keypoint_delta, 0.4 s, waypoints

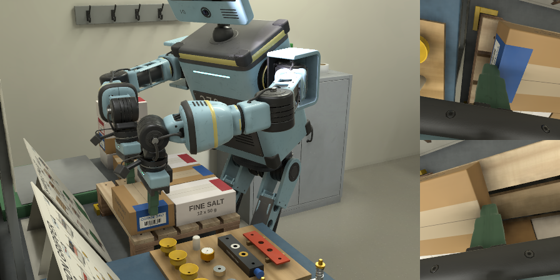R -229 532 1236, 5 99 -12, -39 13 91, 0. L -146 531 1062, -5 99 10, -41 -12 90, 0. Base. Camera 1453, 0 31 95, 100 1 0

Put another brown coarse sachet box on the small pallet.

R504502498503498494503499493 L497503507496498509499501501 B500500500
